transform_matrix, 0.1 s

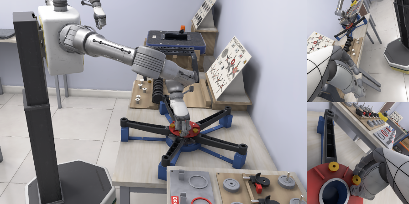R 478 -496 872, 0 0 -100, -16 -99 1, 27, tips 15 29 134, 26 72 135, 7 73 135, -11 43 71. L 365 579 1092, 0 0 -100, -17 99 0, 4, tips 17 -36 122, 19 -66 124, 7 -47 80, -11 -43 71. Base. Camera -117 -1516 1620, 36 81 -46, 92 -38 4
right matrix: 0.988 -0.156 -0.002 0.478 -0.156 -0.988 -0.005 -0.496 -0.001 0.005 -1.000 0.872; gripper: 0.027; thumb: 0.015 0.029 0.134; index: 0.026 0.072 0.135; middle: 0.007 0.073 0.135; ring: -0.011 0.043 0.071
left matrix: -0.985 -0.170 0.000 0.365 -0.170 0.985 -0.001 0.579 0.000 -0.001 -1.000 1.092; gripper: 0.004; thumb: 0.017 -0.036 0.122; index: 0.019 -0.066 0.124; middle: 0.007 -0.047 0.080; ring: -0.011 -0.043 0.071
base: 0.000 0.000 0.000

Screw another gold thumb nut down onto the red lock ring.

right matrix: 0.986 -0.165 -0.003 0.478 -0.165 -0.986 -0.005 -0.496 -0.002 0.006 -1.000 0.872; gripper: 0.026; thumb: 0.015 0.030 0.134; index: 0.026 0.071 0.135; middle: 0.007 0.071 0.135
left index: 0.018 -0.065 0.124
